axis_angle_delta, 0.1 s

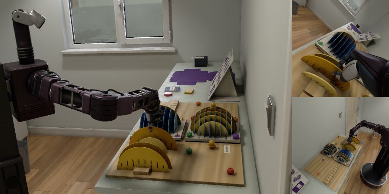R 466 -279 115, 0 0 -100, 72 69 0, 3, tips 18 27 104, 17 51 105, 5 33 54, -8 32 49, -18 32 46. Base. Camera -277 -1426 683, 51 81 -30, 84 -54 -6

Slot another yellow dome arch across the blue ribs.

position: 0.0 0.0 0.0; rotation: -0.08 -0.04 -1.00 0.1; gripper: 0.1; thumb: 0.0 0.3 0.0; index: 0.0 -0.3 0.0; middle: 0.0 0.0 0.0; ring: 0.0 0.0 0.0; little: 0.0 0.0 0.0
